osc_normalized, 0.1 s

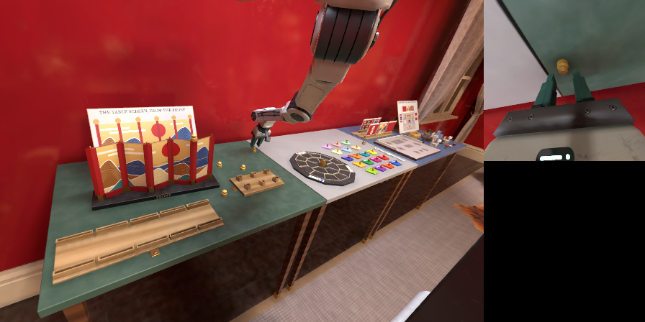R 935 -301 41, 37 -3 -93, 7 100 0, 34. Base. Camera -22 456 570, 72 -51 -47, -52 -85 13

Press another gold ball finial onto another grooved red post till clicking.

[-0.004, -0.002, -0.017, 0.000, 0.000, 0.000, 0.28, 0.000, 0.000, 0.000]
